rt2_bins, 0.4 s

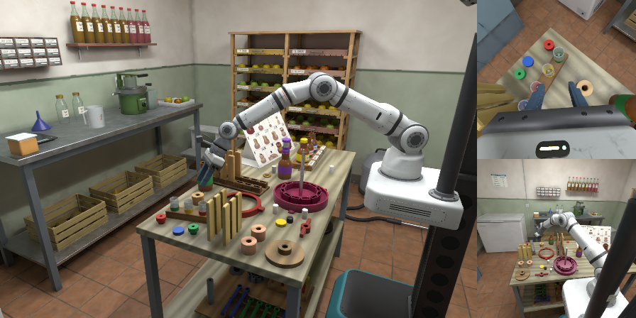R 751 406 142, 35 38 -86, 73 -69 0, 48. Base. Camera 135 1318 647, 42 -84 -35, -90 -45 0

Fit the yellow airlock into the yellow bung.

0 138 157 114 129 127 123 145 128 128 128
